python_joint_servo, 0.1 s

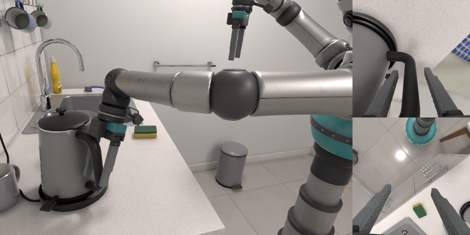R joints 126 32 -93 94 -57 104 -114, 360 -82 365, 0 0 -100, 0 100 0, 80. L joints 88 41 -96 52 70 -87 93, 532 417 110, 3 40 -92, -99 16 4, 52. Torso joints 328. Camera 182 724 453, 40 -83 -39, -89 -46 6
right.servo_j([2.205, 0.550, -1.617, 1.640, -1.002, 1.809, -1.995])
right.gripper.move(0.080)
left.servo_j([1.534, 0.713, -1.672, 0.903, 1.217, -1.512, 1.631])
left.gripper.move(0.052)
torso.move(0.328)

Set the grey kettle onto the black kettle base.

right.servo_j([2.206, 0.550, -1.617, 1.642, -1.001, 1.809, -1.993])
left.servo_j([1.540, 0.720, -1.670, 0.927, 1.216, -1.523, 1.645])
